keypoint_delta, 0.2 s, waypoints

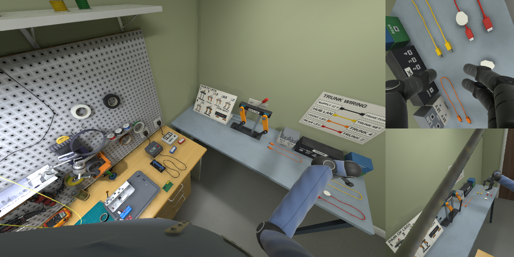R 832 798 356, 40 86 31, -83 48 -28, 47, tips 0 -35 177, 15 34 178, -15 34 178. Base. Camera 959, 0 73 69, 100 0 0

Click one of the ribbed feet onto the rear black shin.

R531498481488518483477503496t500500500i500499499m500499500 B500500500
